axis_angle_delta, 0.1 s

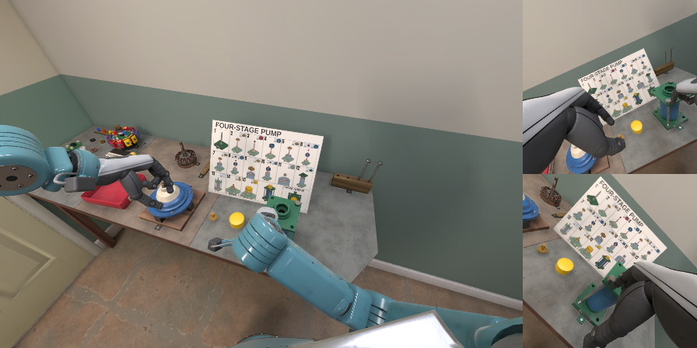R 355 -71 190, 0 0 -100, 91 -41 0, 60, tips 15 -5 125, 14 96 126, 7 43 74. L 418 141 341, -14 -31 -94, -91 42 0, 15, tips 15 -26 125, 15 -68 126, 7 -44 74. Base. Camera 113 -16 684, 68 -14 -72, -20 -98 0

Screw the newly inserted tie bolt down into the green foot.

right position: 0.0 1.0 -0.1; rotation: -0.11 -0.11 0.99 0.3; thumb: 0.0 0.1 0.0; index: 0.2 -0.1 0.0; middle: 0.0 0.0 0.0
left position: 0.0 0.0 0.0; gripper: 1.5; thumb: 0.0 0.0 0.0; index: 0.0 0.0 0.0; middle: 0.0 0.0 0.0
